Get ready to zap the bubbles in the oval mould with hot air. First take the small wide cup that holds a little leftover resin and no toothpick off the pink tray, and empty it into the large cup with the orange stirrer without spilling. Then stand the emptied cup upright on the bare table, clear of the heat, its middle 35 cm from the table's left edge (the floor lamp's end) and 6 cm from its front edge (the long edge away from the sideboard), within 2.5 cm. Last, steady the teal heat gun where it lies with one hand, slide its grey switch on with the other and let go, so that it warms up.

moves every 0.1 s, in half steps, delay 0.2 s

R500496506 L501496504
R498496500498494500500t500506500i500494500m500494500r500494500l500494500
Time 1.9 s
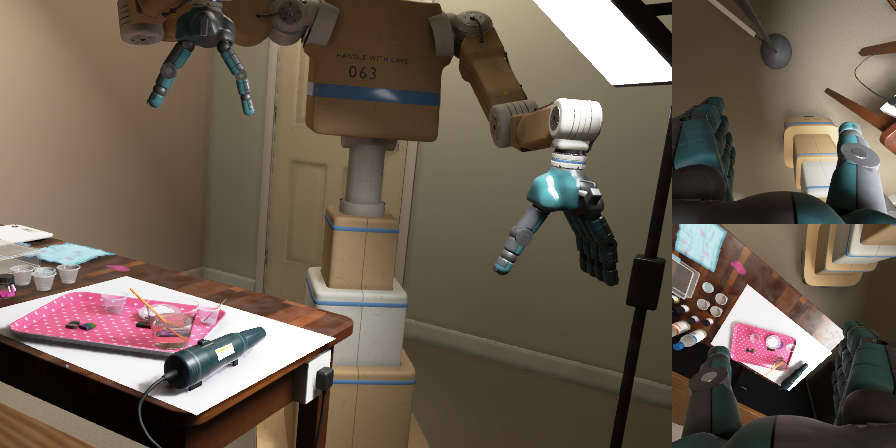C512 R432509589500600500599500514156t500404681i543593684m514593684r486593684l457593684e381467650 L606570544500600501401500486156t500597680i543407683m514407683r486407683l457407683e602509626

R496498493498486500500t500511500i500489500m500489500r500489500l500489500
R488500481496470499500t500511500i500489500m500489500r500489500l500489500
R482502465492450498500t500510499i500489500m500489500r500489500l500489500
R474506454490436500500t500509499i500489500m500489500r500489500l500489500
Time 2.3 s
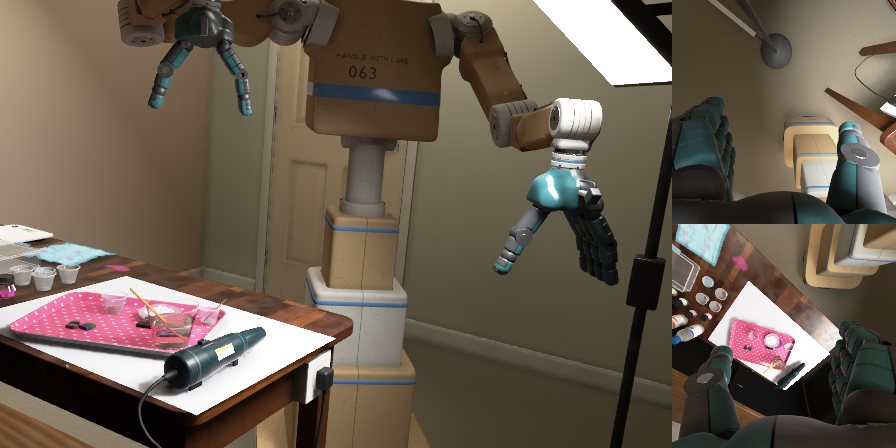C512 R431509587501600499597500522149t500411682i543585684m514585684r486585684l457585684e382468649 L606570544500600501401500486156t500597680i543407683m514407683r486407683l457407683e602509626

R471510450491430502500t500510499i500489499m500489499r500489499l500489499
R471512450491426504500t500510499i500490499m500490499r500490499l500490499
R471514451490424506500t500510500i500489500m500489500r500489500l500489500 L503498505
R468516455490424508500t500511500i500488500m500488500r500488500l500488500
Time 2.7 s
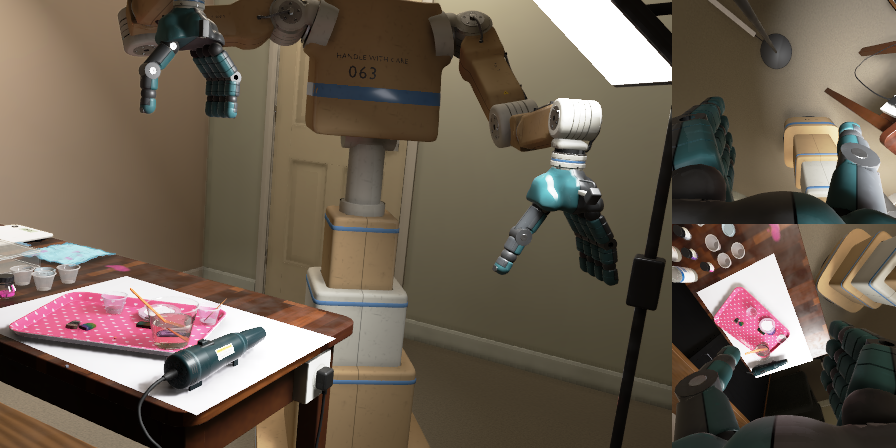C512 R426511575503600494575502566124t500422681i543572684m514572684r486572684l457572684e383474647 L605570544500600501401500486156t500597680i543407683m514407683r486407683l457407683e602509626

R469518459492424508500t500511500i500488500m500488500r500488500l500488500
R470522464491426510500t500511500i500488500m500488500r500488500l500488500
R469526466493426511500t500511500i500488500m500488500r500488500l500488500
R469528467495424511500t500511500i500488500m500488500r500488500l500488500
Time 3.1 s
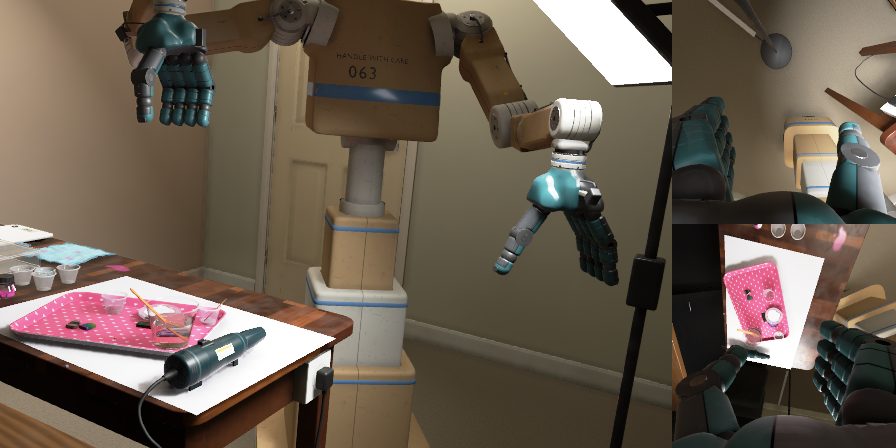C512 R419516565503600491526508596100t500433681i543559683m514559683r486559683l457559683e387480643 L606570544500600501401500486156t500597680i543407683m514407683r486407683l457407683e602509627

R472528470498424510500t500511500i500488500m500488500r500488500l500488500
R473530475500424510500t500511500i500495500m500495500r500495500l500495500
R474534479501424511500t500511500i500495500m500495500r500495500l500495500
R476536482501426511500t500511500i500496500m500496500r500496500l500496500
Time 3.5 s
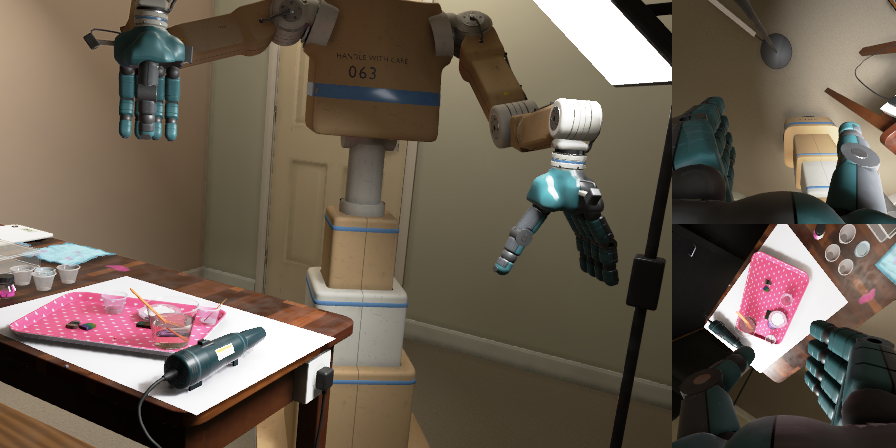C512 R412523557502599490468510594075t500444681i543545684m514545684r486545684l457545684e390486640 L606570544500600501401500486156t500597680i543407683m514407683r486407683l457407683e602509627

R477538484501426511500t500501500i500497500m500497500r500497500l500497500
R481540487504424509500t500502500i500498500m500498500r500498500l500498500
R484540492506424508500
R485540494508426508500t500504500i500499500m500499500r500499500l500499500
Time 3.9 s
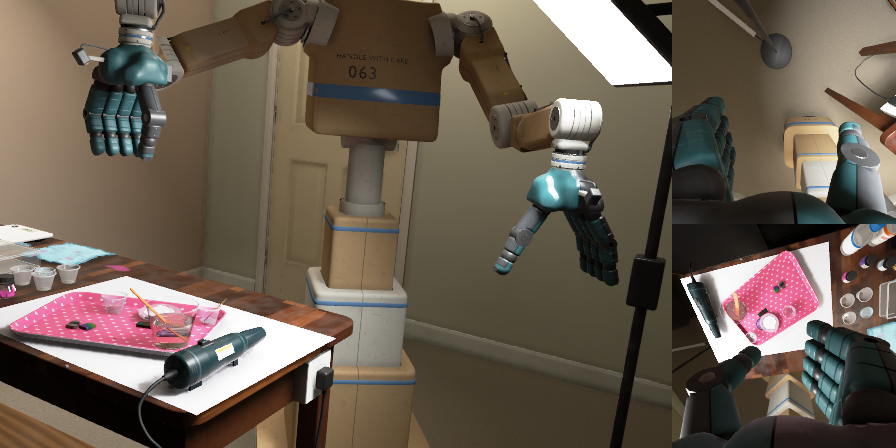C512 R406532552500600493421504561064t500452681i543541684m514541684r486541684l457541684e395492636 L606570544500600501401500486156t500597680i543407683m514407683r486407683l457407683e602509627

R486542497509426506500t500503500
R490542500509428504500i500499500m500499500r500499500l500499500
R491540502509432504500t500504499i500498500m500498500r500498500l500498500
R495530503508446502500t500502500i500499500m500499500r500499500l500499500
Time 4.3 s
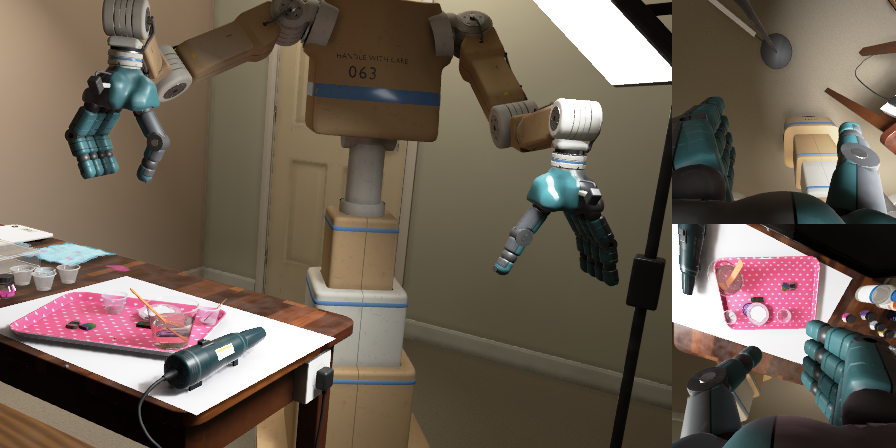C512 R402542550497600500400497508061t500454681i543541684m514541684r486541684l457541684e401497632 L606570544500600501401500486156t500597680i543407683m514407683r486407683l457407683e602509627

R499516504506464501500t500502500
R501506504501482502500i500501500m500501500r500501500l500501500
Rt500501500
R501496504500500500500
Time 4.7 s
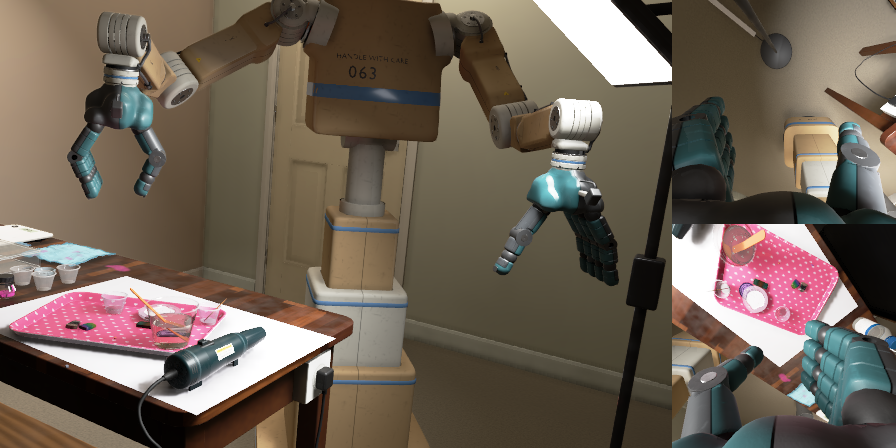C512 R401549550495600504404497472058t500456681i543540684m514540684r486540684l457540684e405500630 L606570544500600501401500486156t500597680i543407683m514407683r486407683l457407683e602509627

hold
hold
R501500504 L501500502
R503508505e511514490 L501508504e497500489
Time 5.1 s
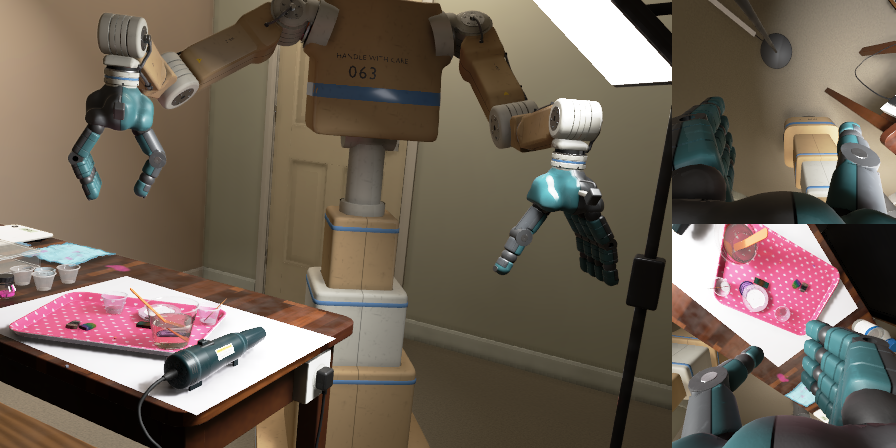C512 R401549550495600505404497471059t500456681i543540684m514540684r486540684l457540684e405501630 L606570544500600501401500486156t500597680i543407683m514407683r486407683l457407683e602509627

R503520505e509528488 L501520504e497514489
R501532502e509538488 L501534504e497528489
R501540502e509544488 L501542502e497532489
R501550502e511550490 L501552504e496534491
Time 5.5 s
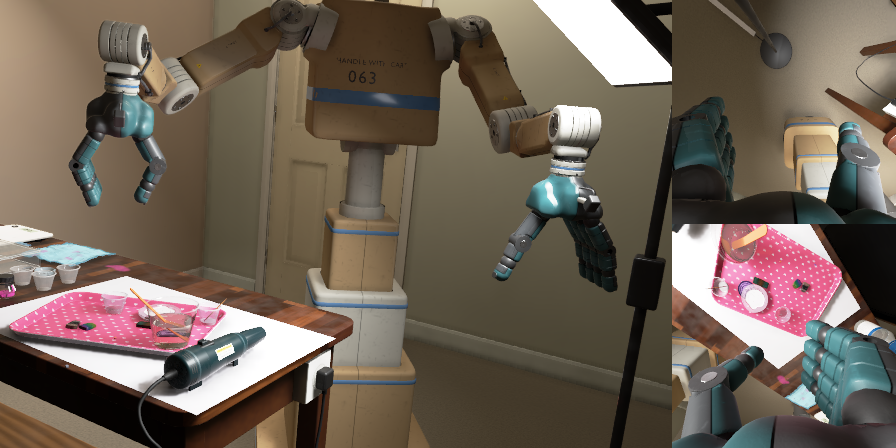C512 R401553551495600504404497472059t500456681i543540684m514540684r486540684l457540684e405504630 L606574544500600501401500486156t500597680i543407683m514407683r486407683l457407683e602512627

R501550504e513548491 L501552504e494534490
R501544504e511546490 L501544504e496532491
R501536502e509542488 L501538504e496532491
R501536502e509542488 L501538504e497532489
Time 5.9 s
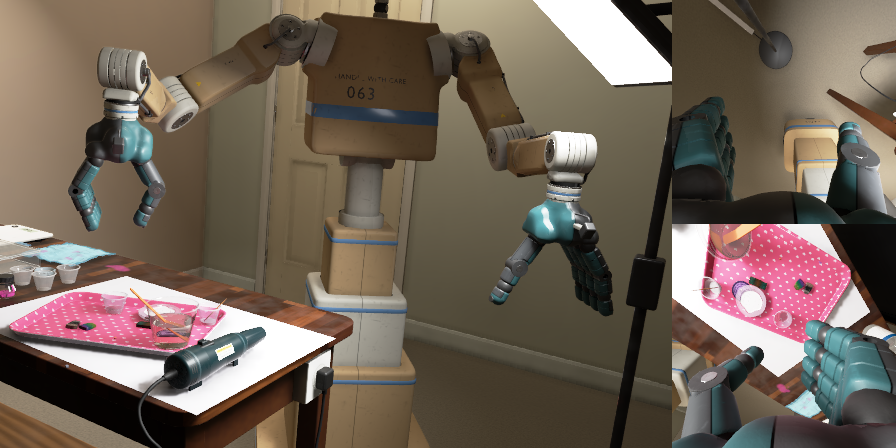C512 R401565551495600505404497472059t500456681i543540684m514540684r486540684l457540684e405514630 L606586544500600501401500486156t500597680i543407683m514407683r486407683l457407683e602522627

R501536502e509542488 L501538504e497532489
R503538503e509544490 L501538502e499532489
R503536503e509542490 L503538503e499532489
R501536504e507542489 L501536504e499532489
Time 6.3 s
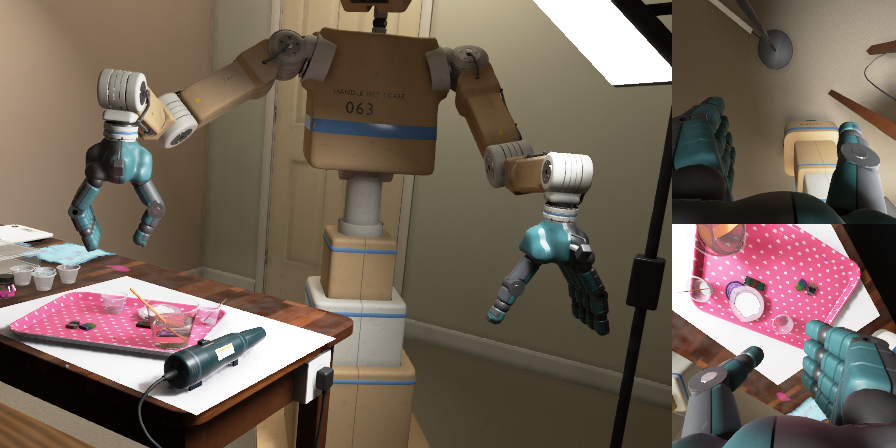C512 R401574550495600505404497472059t500456681i543540684m514540684r486540684l457540684e405523630 L605595544500600501401500486156t500597680i543407683m514407683r486407683l457407683e602532627

R501536504e507542489 L501536504e497532489
R501536502e507542487 L501538504e497532489
R501534502e507540487 L501534504e499532489
R501532502e507540489 L501532504e499532489
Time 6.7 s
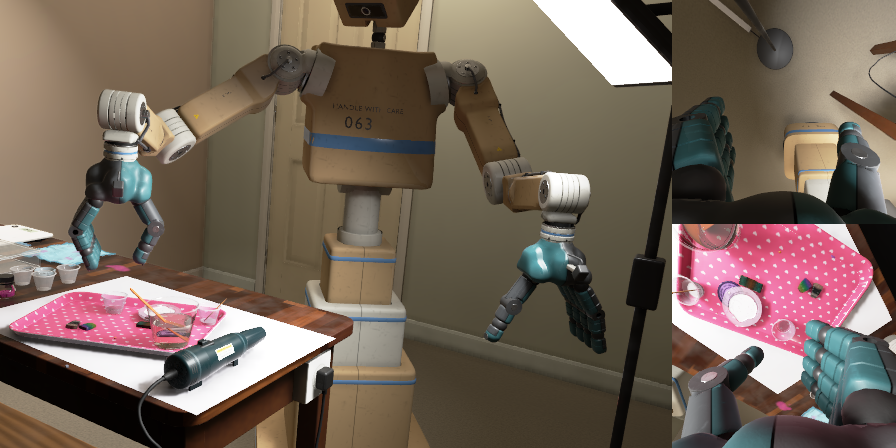C512 R401583551495600504404497472059t500456681i543540684m514540684r486540684l457540684e404532630 L606604544500600501401500486156t500597680i543407683m514407683r486407683l457407683e602541627

R501530504e505540489 L501532502e499532489
R501522504e503536488 L501526502e499532487
R501510502e505524487 L500512502e499518489
hold
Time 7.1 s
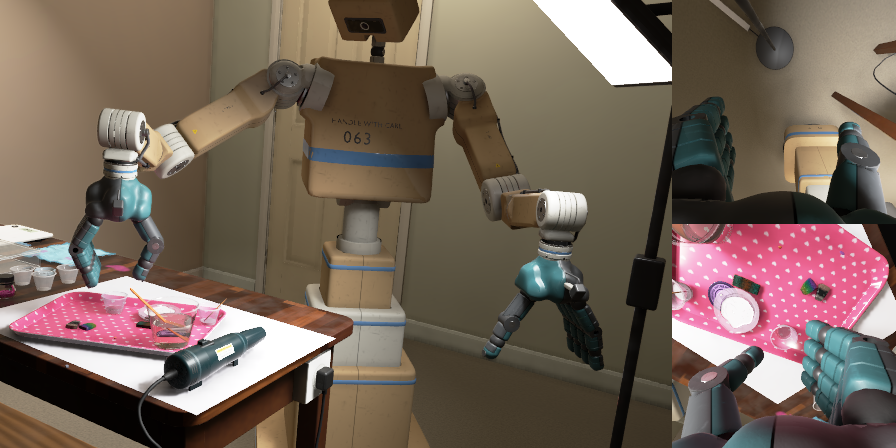C512 R401591551495600505404497472059t500456681i543540684m514540684r486540684l457540684e404541630 L606612544500600501401500486156t500597680i543407683m514407683r486407683l457407683e602551627

L501494502
hold
L501500504
hold
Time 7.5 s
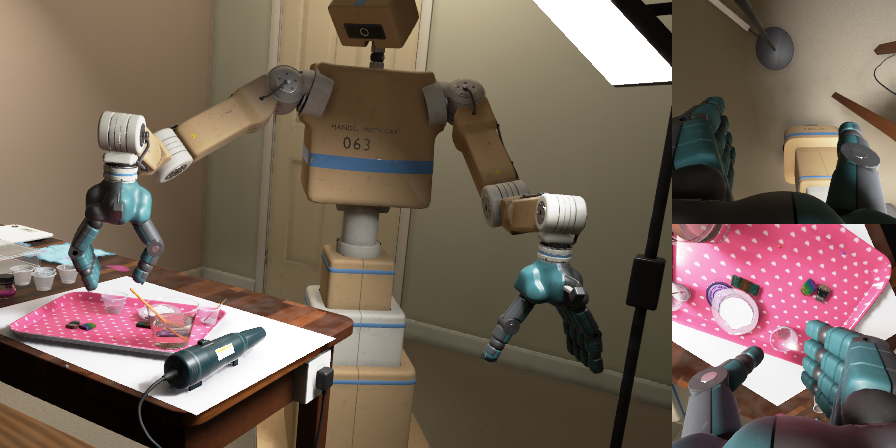C512 R401592550495600504404497472059t500456681i543540684m514540684r486540684l457540684e403543629 L606613544500600501401500486156t500597680i543407683m514407683r486407683l457407683e603555626

R501504502
R502522499
R503536497
R502536499498500501500
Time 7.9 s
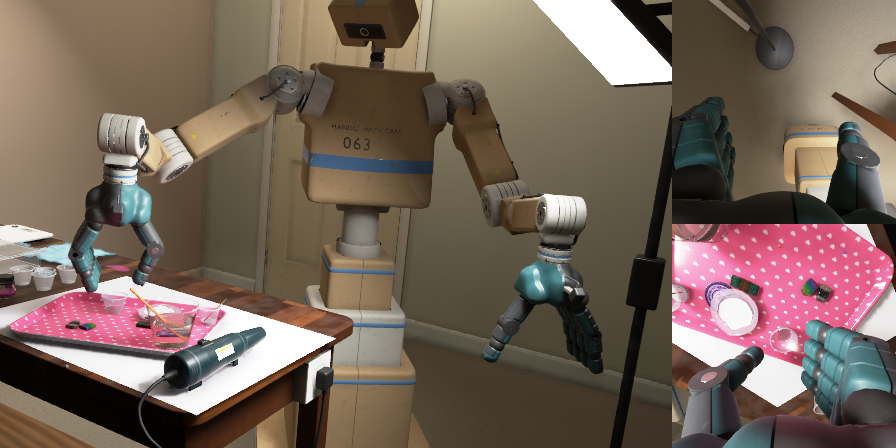C512 R401593550495600504404497472059t500456681i543540684m514540684r486540684l457540684e403544629 L606613544500600501401500486156t500597680i543407683m514407683r486407683l457407683e603555626

R501528502
R499524504
R501520504
R503510503
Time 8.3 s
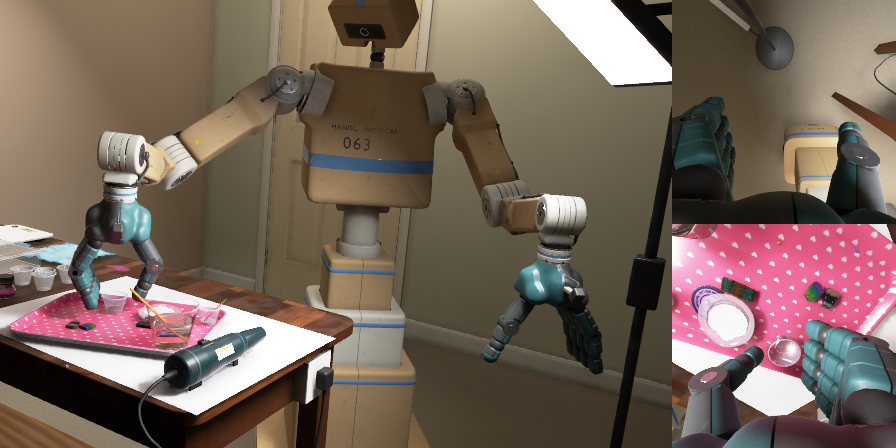C512 R401601549495600504404496471059t500456681i543540684m514540684r486540684l457540684e406547630 L606613544500600501401500486156t500597680i543407683m514407683r486407683l457407683e603555626

R501500502
hold
hold
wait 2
R503492505
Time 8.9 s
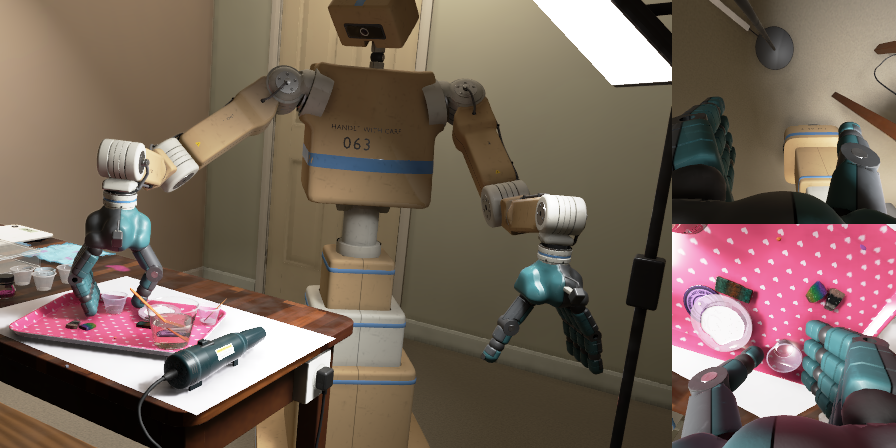C512 R401604549495600504404496472059t500456681i543540684m514540684r486540684l457540684e406549630 L606613544500600501401500486156t500597680i543407683m514407683r486407683l457407683e603555626

hold
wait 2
Rt500505500i500495500m500495500r500495500l500495500
Rt500511500i500490500m500490500r500490500l500490500
Rt500503500i500499500m500499500r500499500l500499500
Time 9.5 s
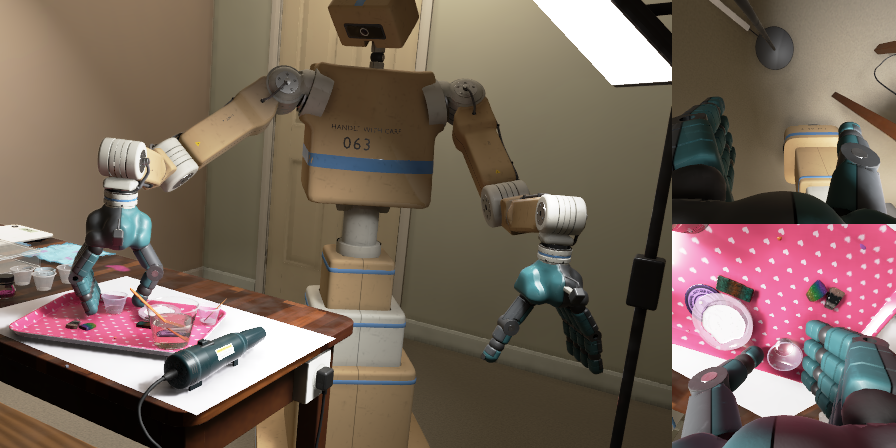C512 R401603550495600504404496472059t500456681i543540684m514540684r486540684l457540684e406549631 L606613544500600501401500486156t500597680i543407683m514407683r486407683l457407683e603555626

R501494504t500501500i500499500m500499500r500499500l500499500
Rt500504500i500496500m500496500r500496500l500496500
Rt500503500i500498500m500498500r500498500l500498500
Rt500506498i500497499m500497499r500497499l500497499
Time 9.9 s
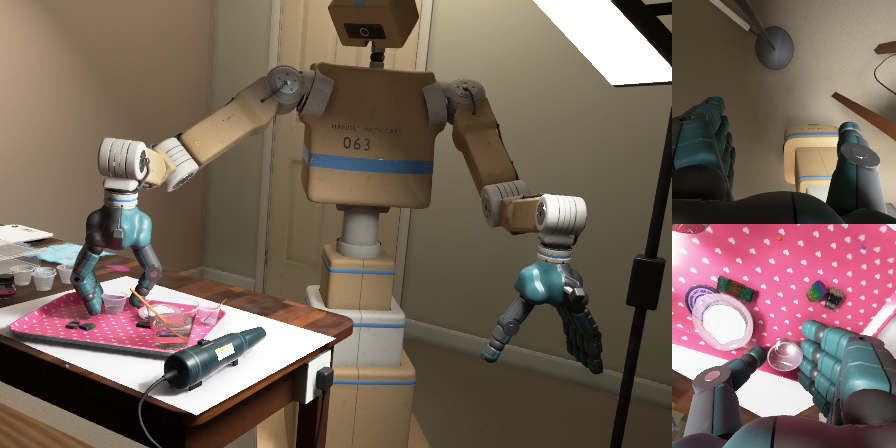C512 R401603550495600504404496471049t500461681i543536684m514536684r486536684l457536684e406549631 L606613544500600501401500486156t500597680i543407683m514407683r486407683l457407683e603555626

Rt500504500i500497500m500497500r500497500l500497500
Rt500503500i500498500m500498500r500498500l500498500
Rt500501500
Rt500501500
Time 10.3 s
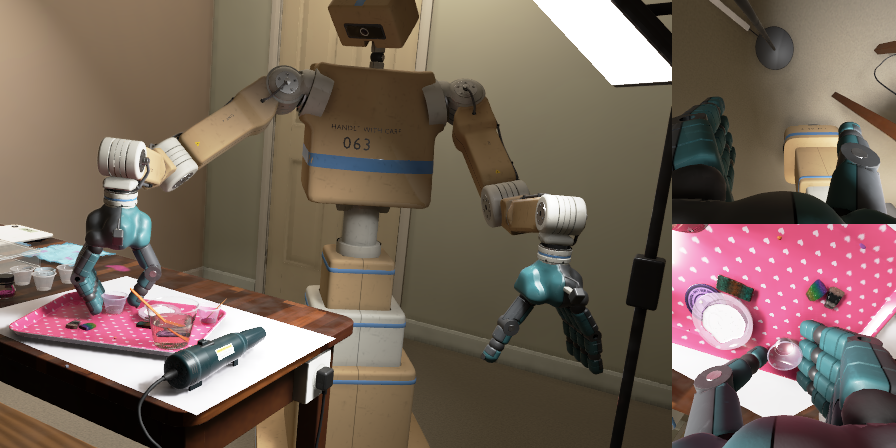C512 R401603550495600504404496472041t500465680i543532683m514532683r486532683l457532683e406548631 L606613544500600501401500486156t500597680i543407683m514407683r486407683l457407683e603555626

Rt500504499i500499500m500499500r500499500l500499500
Rt500507498i500498499m500498499r500498499l500498499
Rt500506498
Rt500506499i500497499m500497499r500497499l500497499
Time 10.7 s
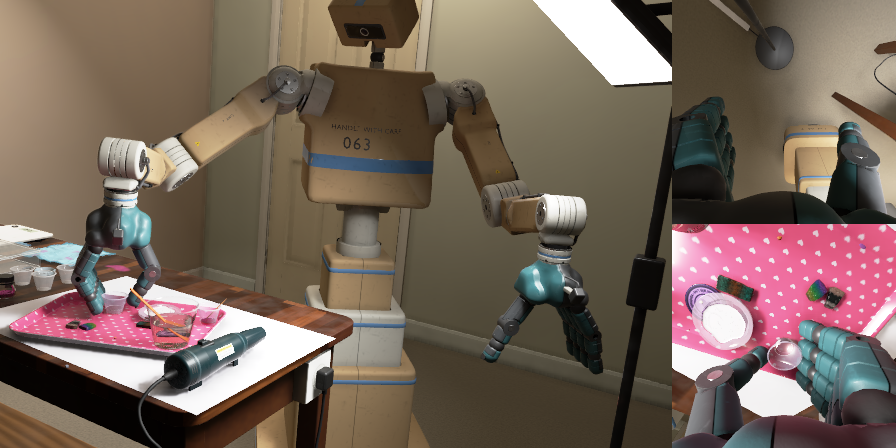C512 R401603550495600504404496472039t500466680i543531684m514531684r486531684l457531684e406548631 L606613544500600501401500486156t500597680i543407683m514407683r486407683l457407683e603555626

hold
Rm500497500
hold
Rt500504499
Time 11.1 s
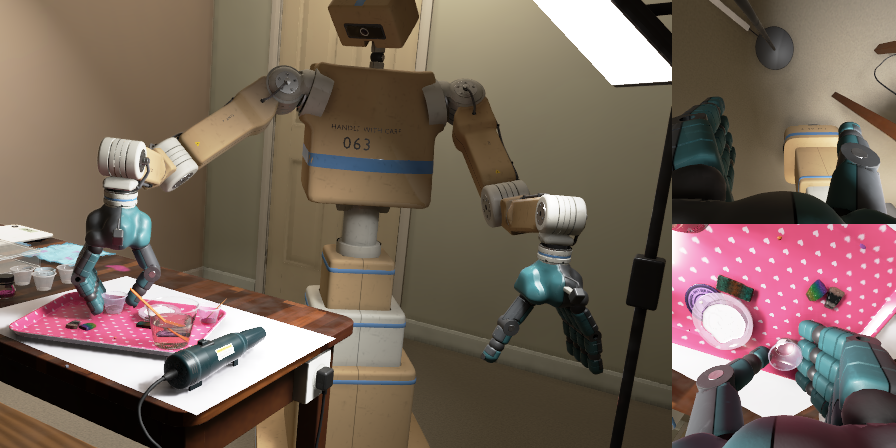C512 R401603550495600504404496472037t500468680i543530683m514531683r486530683l457530683e406548631 L606613544500600501401500486156t500597680i543407683m514407683r486407683l457407683e603555626

R501490502t500503499i500498500m500498500r500498500l500498500
R501476502500496500500
R502460500498490500500t500502500
R507448498496486499500i500499500r500499500l500499500
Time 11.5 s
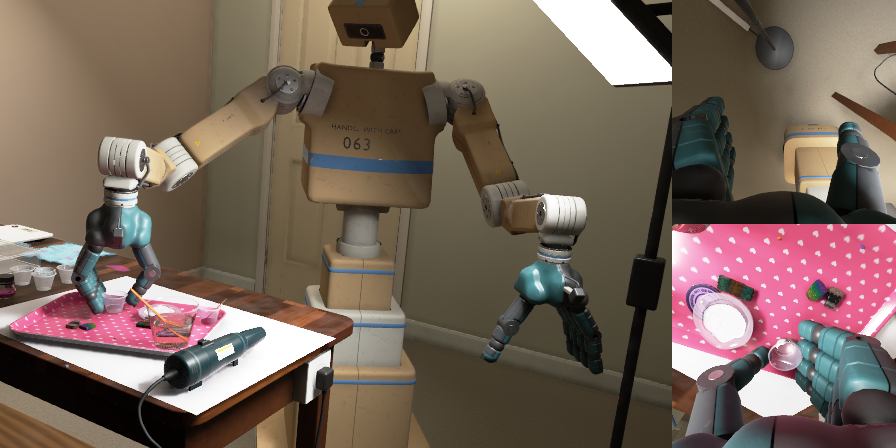C512 R401602550495600504404496471036t500468680i543530683m514530683r486530683l457530683e406548631 L606613544500600501401500486156t500597680i543407683m514407683r486407683l457407683e603555626

R517444488490482500500t500502500m500499500
R534446469482478498500t500502500
R549452454474476496500
R559460447471478493500t500501500
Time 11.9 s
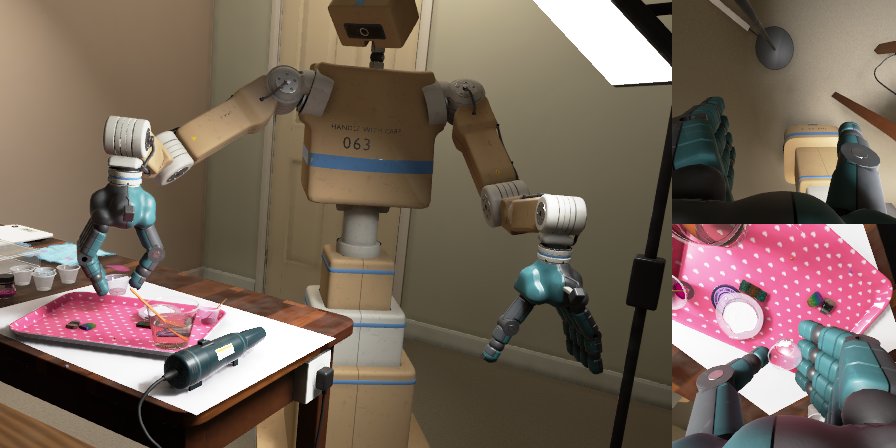C512 R404592547495600497409495460037t500467680i543530683m514530683r486530683l457530683e403545631 L606613544500600501401500486156t500597680i543407683m514407683r486407683l457407683e603555626

R564466444471480493500
R566470442469482492500
R564472442467484492500
R563474446466484489500
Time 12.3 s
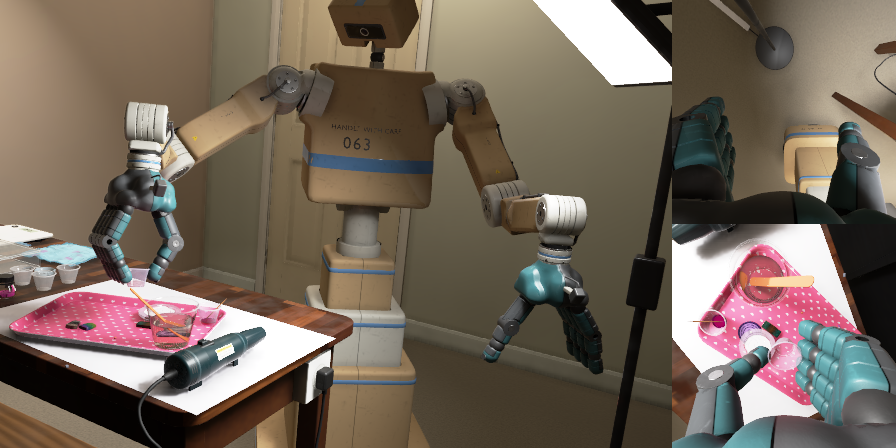C512 R417584534502597476416489447038t500467680i543530684m514530684r486530684l457530684e404545630 L606613544500600501401500486156t500597680i543407683m514407683r486407683l457407683e603555626

R560476451465486491500
R554478456465488491500
R547482462467490492500
R533488473473492493500
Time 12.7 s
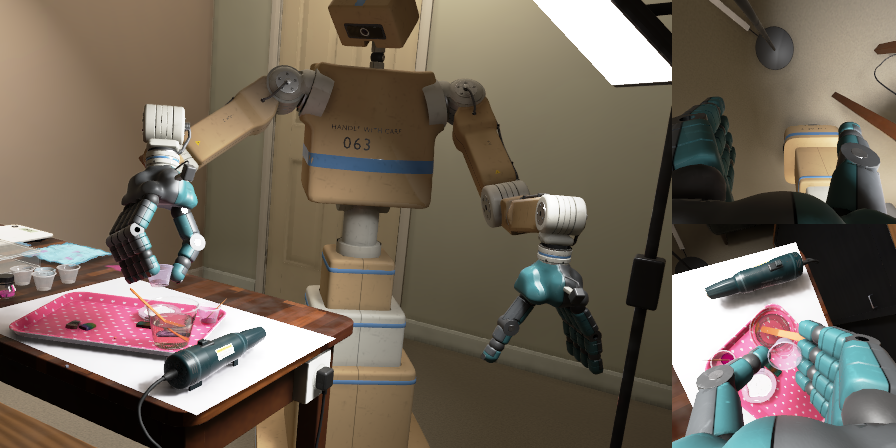C512 R431579522512588454422480441038t500467680i543530684m514530684r486530684l457530684e406548630 L606613544500600501401500486156t500597680i543407683m514407683r486407683l457407683e603555626

R520492485481496495500
R509496496
R503496503
R501496502498500500500
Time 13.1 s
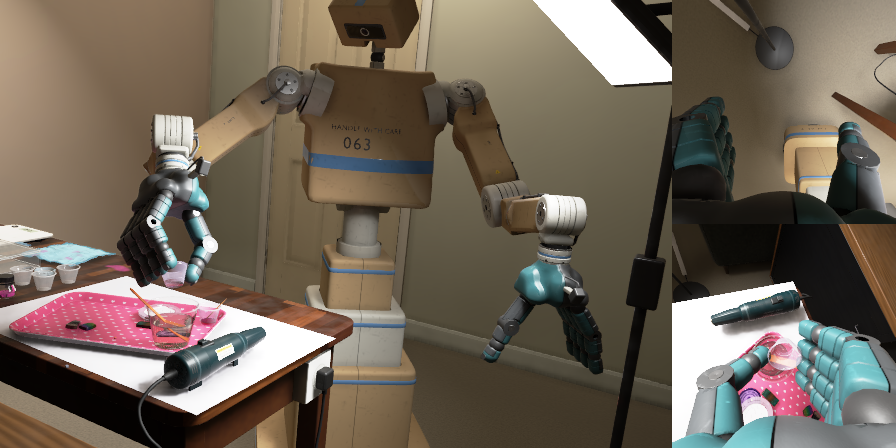C512 R437577516518578441424473441038t500467680i543530684m514530684r486530684l457530684e407551633 L606613544500600501401500486156t500597680i543407683m514407683r486407683l457407683e603555626

hold
hold
hold
R507494498492498498500
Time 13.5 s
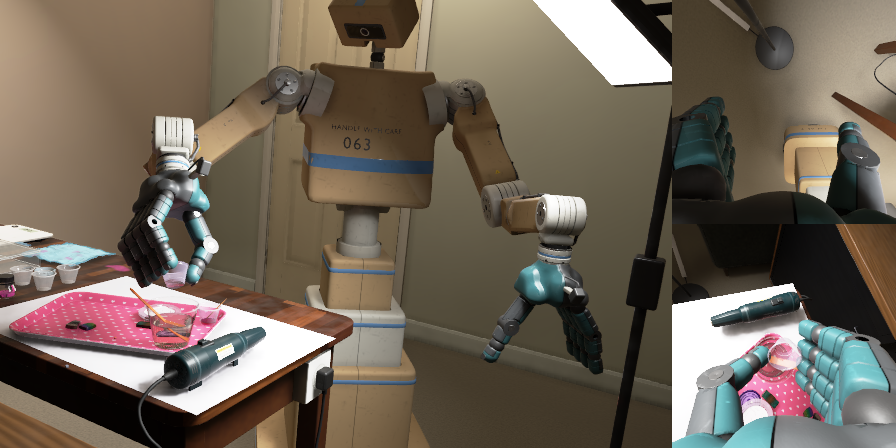C512 R437577516518578440423473442038t500467680i543530684m514530684r486530684l457530684e407552633 L606613544500600501401500486156t500597680i543407683m514407683r486407683l457407683e603555626

R512494493483496496500
R512496493474496496500
R512498495468498494500
R507498498467498494500
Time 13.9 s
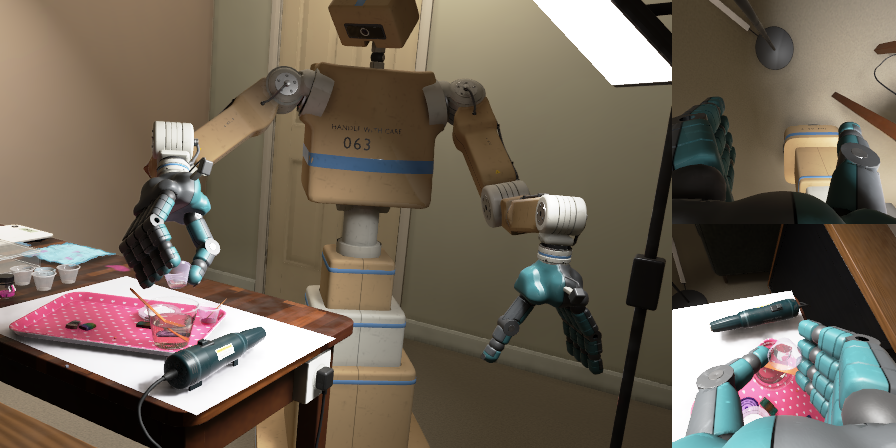C512 R439577515521572434424470443038t500467680i543530684m514530684r486530684l457530684e406553635 L606613544500600501401500486156t500597680i543407683m514407683r486407683l457407683e603555626

R501498502467500492500
R498496508467500492500
R498496510467502492500
R498496510468504490500
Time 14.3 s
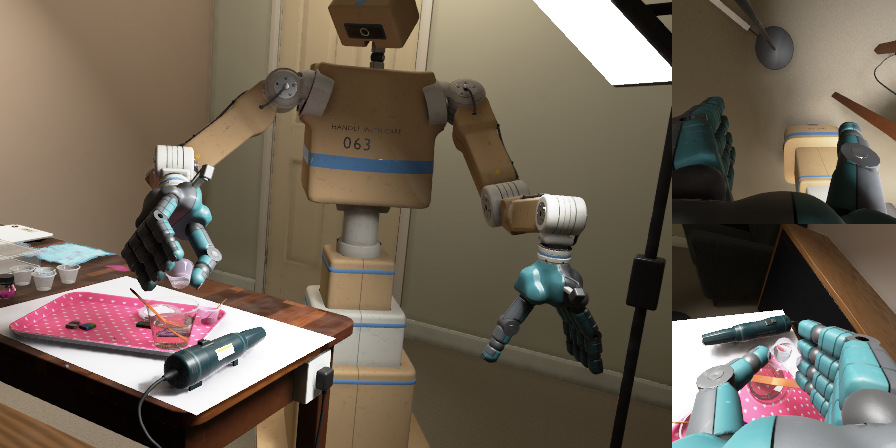C512 R440577514525553419423461450038t500467680i543530684m514530684r486530684l457530684e404558646 L606613544500600501401500486156t500597680i543407683m514407683r486407683l457407683e603555626

R498498510470504486500
R500498510471506484500
R500500510471508483500
R500500510474510481500
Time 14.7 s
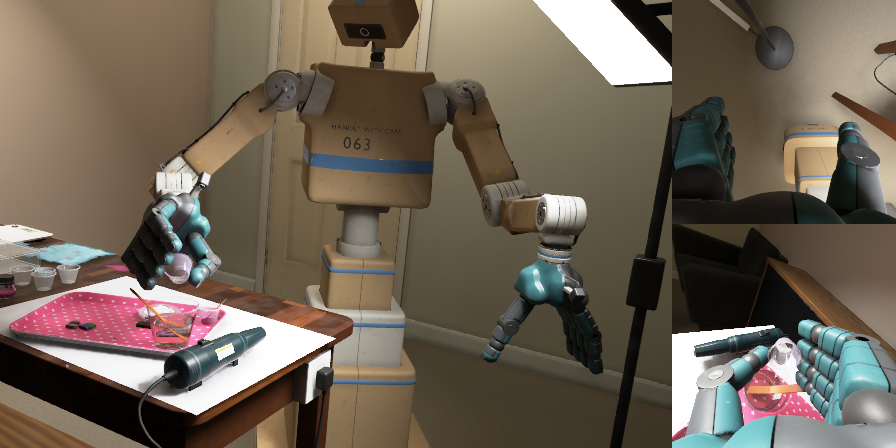C512 R439577515527531409418457462038t500467680i543530684m514530684r486530684l457530684e404563656 L606613544500600501401500486156t500597680i543407683m514407683r486407683l457407683e603554626

R500498508476512482500
R500498508476512482500
R502496509476512480500
R500494508476514480500
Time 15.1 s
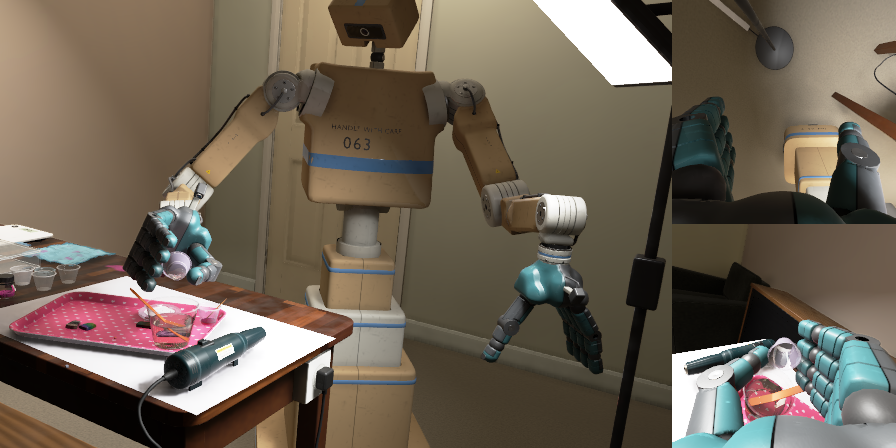C512 R438577516523509403410464476038t500467680i543530684m514530684r486530684l457530684e410570663 L606613544500600501401500486156t500597680i543407683m514407683r486407683l457407683e603554626

R502490507476514480500
R504488507478512482500
R504482507478512482500
R504480507479510484500
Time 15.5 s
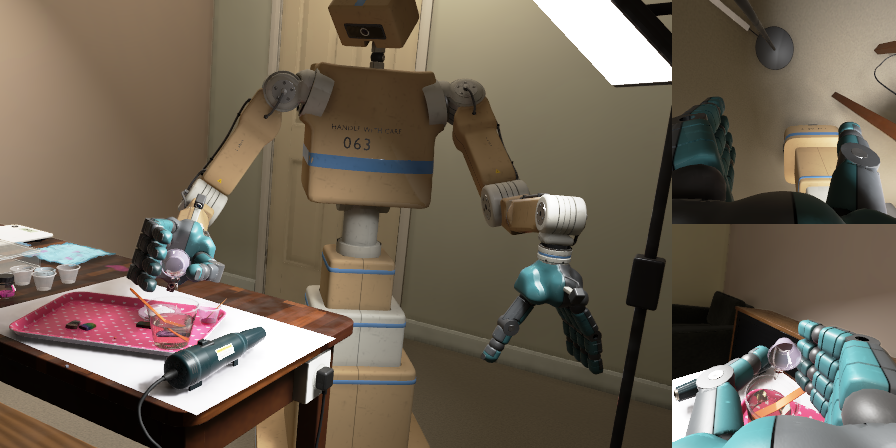C512 R438576518513488402404475490038t500467680i543530684m514530684r486530684l457530684e419577666 L606613544500600501401500486156t500597680i543407683m514407683r486407683l457407683e603554626

R505480505482508489500
R505482503485506492500
R503486503491504494500
R501488504495502497500
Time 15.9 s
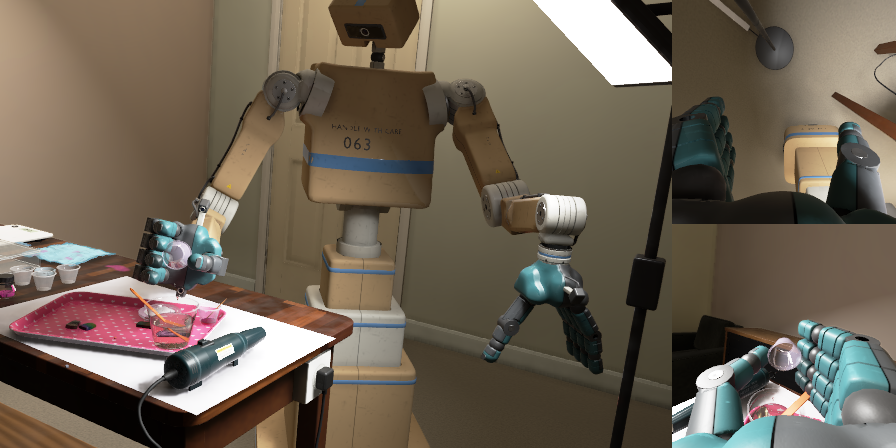C512 R438573519505473404401485499038t500467680i543530684m514530684r486530684l457530684e426581665 L606613544500600501401500486156t500597680i543407683m514407683r486407683l457407683e603554626

R501488504495502497500
R503490503495502497500
R503488503495502497500
R501488502494504499500
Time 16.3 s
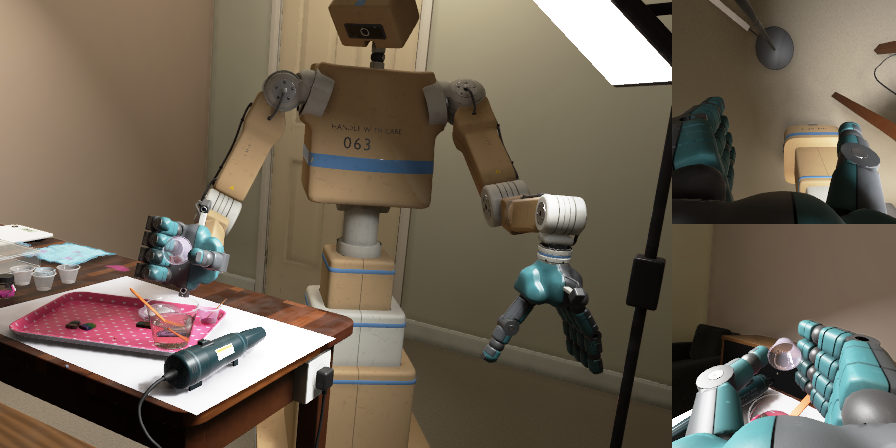C512 R438571519502468405401488502038t500467680i543530684m514530684r486530684l457530684e429582665 L606613544500600501401500486156t500597680i543407683m514407683r486407683l457407683e602554626

R501488502494504499500
R503488503495502497500
R503488503495502497500
R501488504
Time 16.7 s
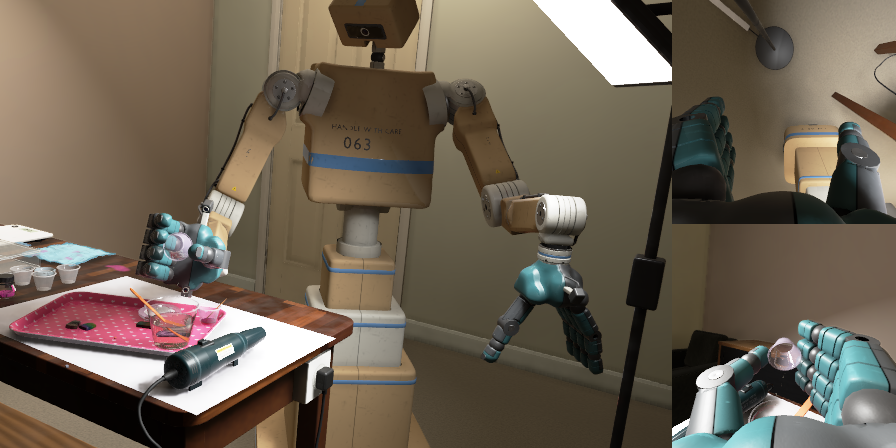C512 R438570519499465406401490505038t500467680i543530684m514530684r486530684l457530684e431582664 L606613544500600501401500486156t500597680i543407683m514407683r486407683l457407683e602554626

R501488504496502499500
R501488502494502499500
R503490503
R503490503497500497500
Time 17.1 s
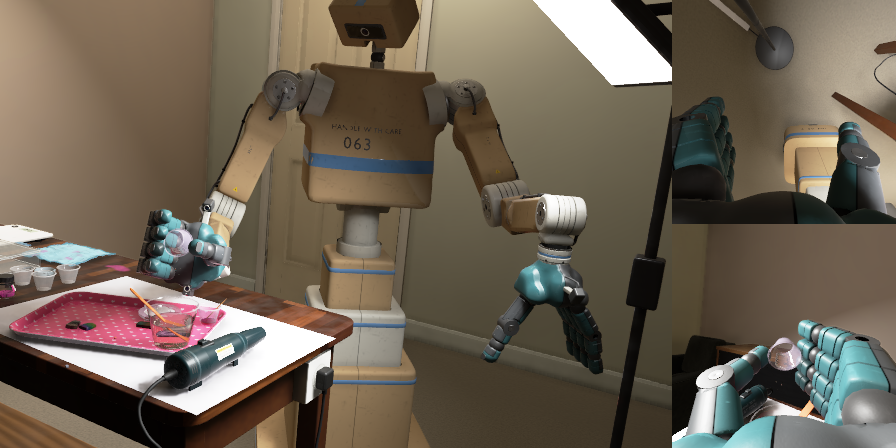C512 R438568519497462408401492506038t500467680i543530684m514530684r486530684l457530684e432583663 L606613544500600501401500486156t500597680i543407683m514407683r486407683l457407683e602554626

R501490502497500497500
R501490502496502499500
R501490502
R503492505498500500500
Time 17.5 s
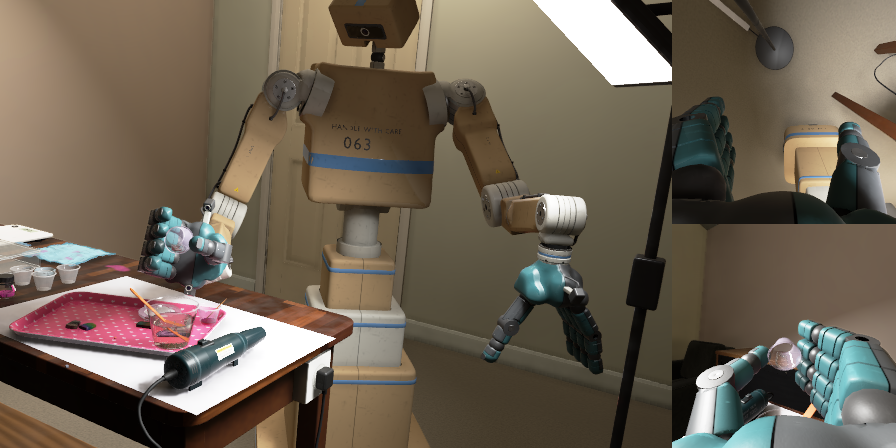C512 R439567519496459409400494507038t500467680i543530684m514530684r486530684l457530684e433583662 L606613544500600501401500486156t500597680i543407683m514407683r486407683l457407683e602554626

R501492504496500499500
R501492502
hold
R501494502
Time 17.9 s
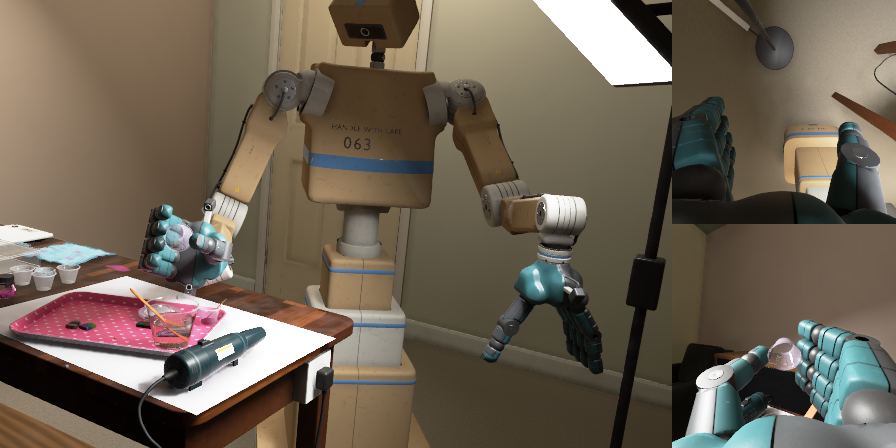C512 R439566520495457410400495508038t500467680i543530684m514530684r486530684l457530684e433583662 L606613544500600501401500486156t500597680i543407683m514407683r486407683l457407683e602554626

R501494504498502500500
hold
hold
hold
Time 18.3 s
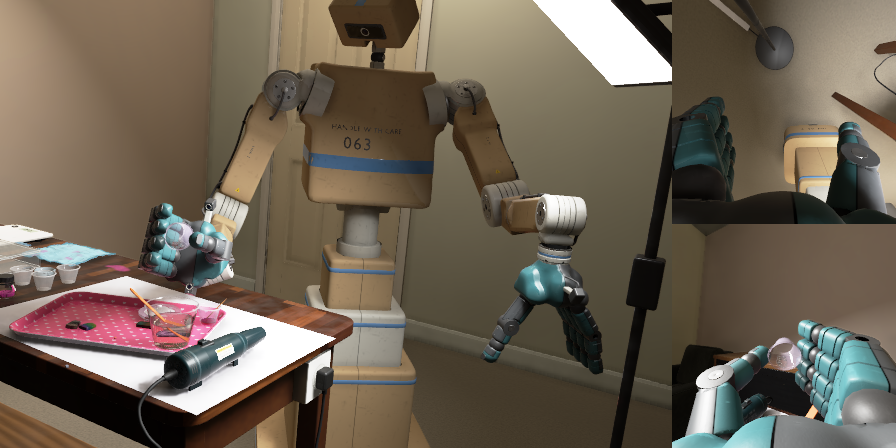C512 R439565520495457410400495508038t500467680i543530684m514530684r486530684l457530684e434583662 L606613544500600501401500486156t500597680i543407683m514407683r486407683l457407683e602554626

hold
hold
hold
hold
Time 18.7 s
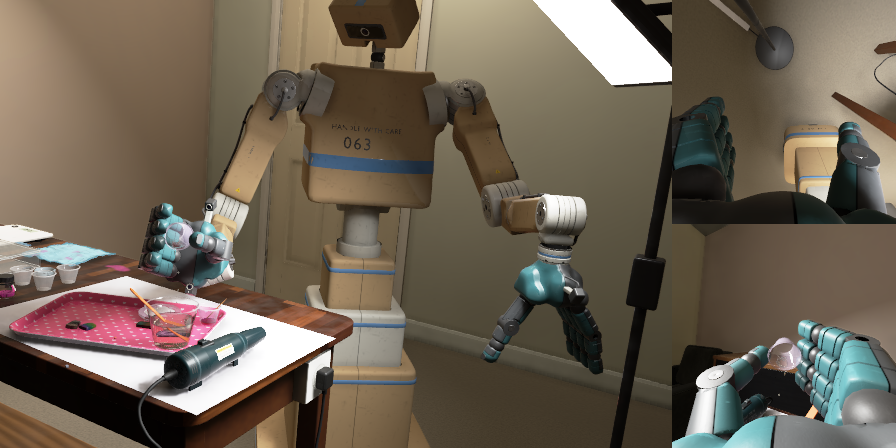C512 R439565520494457410400495508038t500467680i543530684m514530684r486530684l457530684e434583662 L606613544500600501401500486156t500597680i543407683m514407683r486407683l457407683e602554626

hold
R500508500507496504500
R500524498518492509500
R499536498528488513500
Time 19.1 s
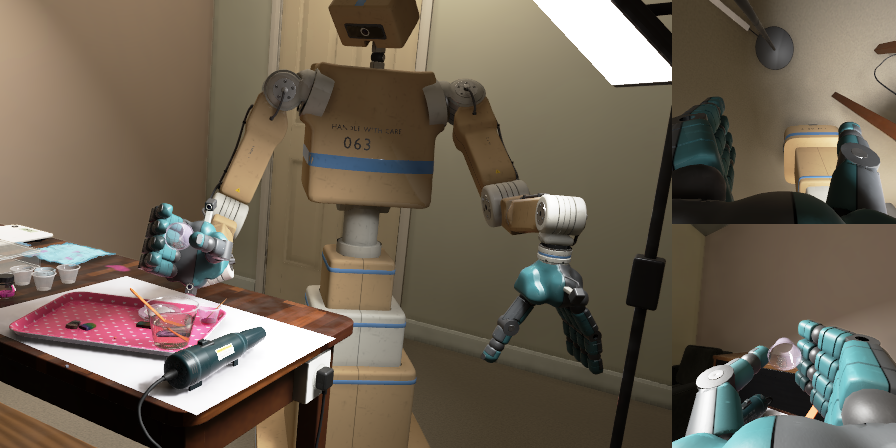C512 R439566519495457410400495508038t500467680i543530684m514530684r486530684l457530684e434583662 L606613544500600501401500486156t500597680i543407683m514407683r486407683l457407683e602554626

R497536495532486518500
R498530493537484524500
R499520496537482526500
R499506498536482528500
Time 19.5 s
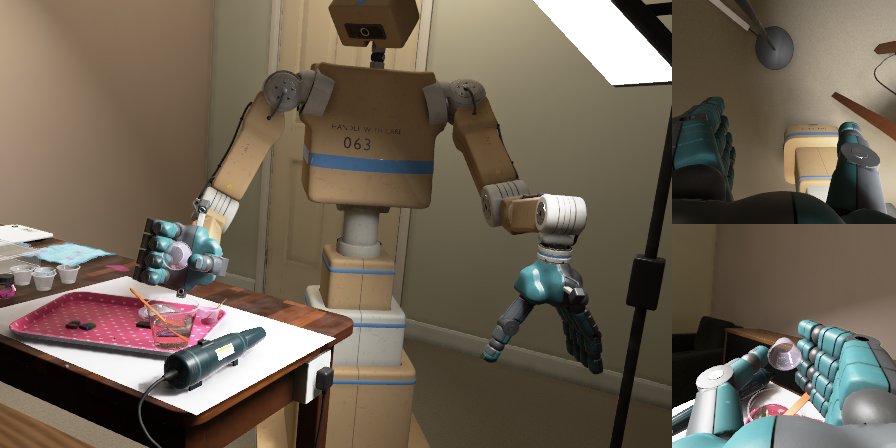C512 R438575518507478403402482497038t500467680i543530684m514530684r486530684l457530684e427581665 L606613544500600501401500486156t500597680i543407683m514407683r486407683l457407683e602554626

R501496496536482530500
R507486496535480532500
R511484497533480531500
R509486498536484528500
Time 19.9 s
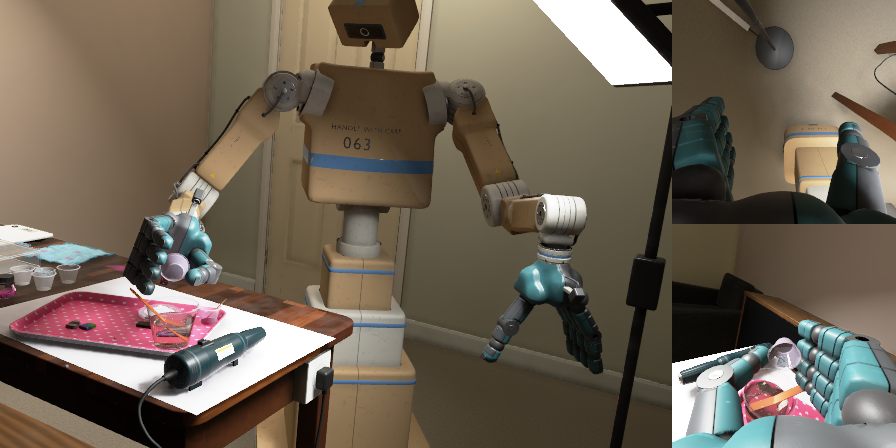C512 R438578516522508403409465477038t500467680i543530684m514530684r486530684l457530684e413573664 L606613544500600501401500486156t500597680i543407683m514407683r486407683l457407683e603554626

R506492501539486526500
R505496514539484526500
R504500532539484526500
R503504554538482528500
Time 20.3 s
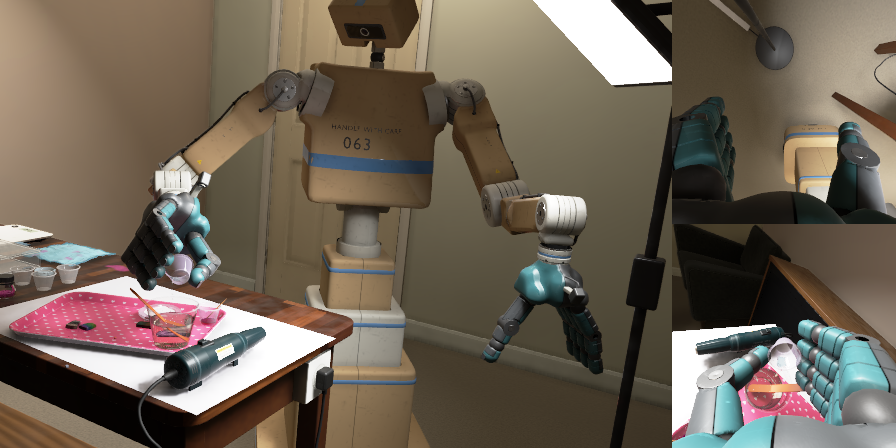C512 R439577515528539412422457456038t500467680i543530684m514530684r486530684l457530684e404562656 L606613544500600501401500486156t500597680i543407683m514407683r486407683l457407683e603554626

R503508571536480530500
R501512585534478529500
R502514591531478531500
R500514597531476531500
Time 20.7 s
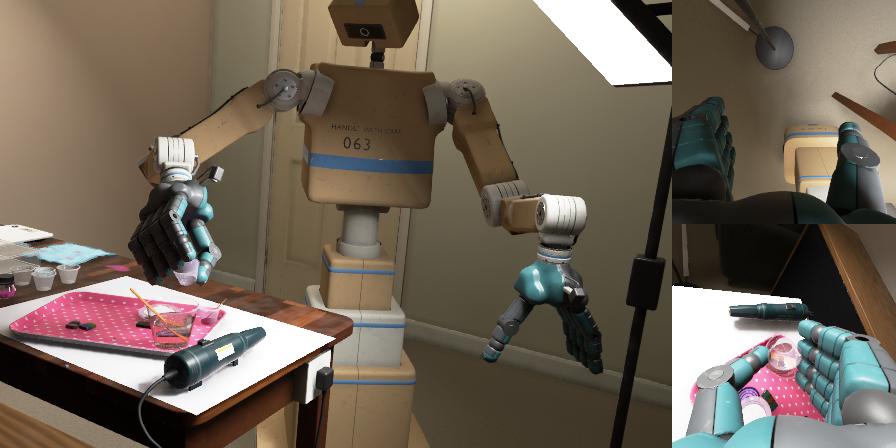C512 R440580528527567431439456434038t500467680i543530684m514530684r486530684l457530684e397553652 L606613544500600501401500486156t500597680i543407683m514407683r486407683l457407683e603555626

R501514601532476529500
R501514603530474528500
R499514603528474528500
R499512603527474525500
